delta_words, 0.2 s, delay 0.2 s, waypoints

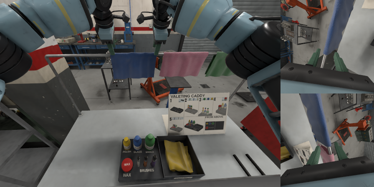R 82 118 536, -1 87 50, -4 -50 87, 46. L -143 116 527, -3 87 49, 5 49 -87, 45. Base. Camera 1454, 0 62 79, 100 0 0

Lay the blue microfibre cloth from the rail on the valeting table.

R left 1 down 20 away 11 tipaway 0 close 3 L left 1 down 20 away 11 close 3 B500501500
